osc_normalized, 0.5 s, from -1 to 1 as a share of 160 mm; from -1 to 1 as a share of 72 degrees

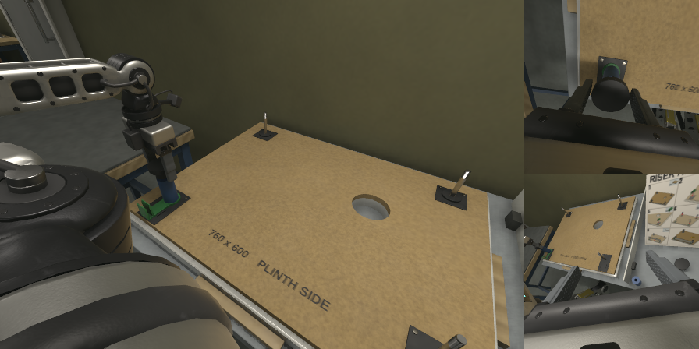R 296 -259 1136, 52 62 -58, 63 -74 -22, 110. L 203 550 903, 1 1 -100, 19 -98 -1, 63. Base. Head 50 38. Camera 95 66 1232, 51 60 -62, 77 -64 0

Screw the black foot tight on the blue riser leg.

[0.000, 0.000, 0.000, 0.000, 0.000, 0.000, -1.00, 0.001, 0.004, 0.000, -0.007, -0.005, 0.797, -0.14, 0.000, 0.000, 0.000, 0.000, 0.000]
